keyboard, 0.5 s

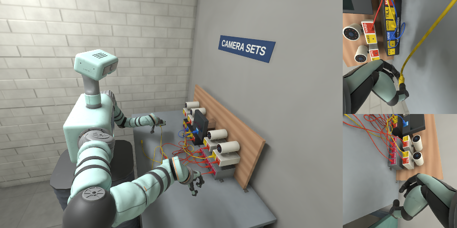R 143 586 420, 40 87 -28, 57 0 82, 11, tips 14 22 91, 15 56 92, 5 36 62. L -59 701 1072, -25 71 66, -94 -1 -35, 3, tips 15 -28 90, 17 -48 92, 5 -38 53. Base. Camera 779, 2 48 87, 100 -5 0

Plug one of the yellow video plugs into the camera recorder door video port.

R> x1 L> d72 r46 w56 k1 e16 x3 thumb 1 -8 -5 index 2 6 -6
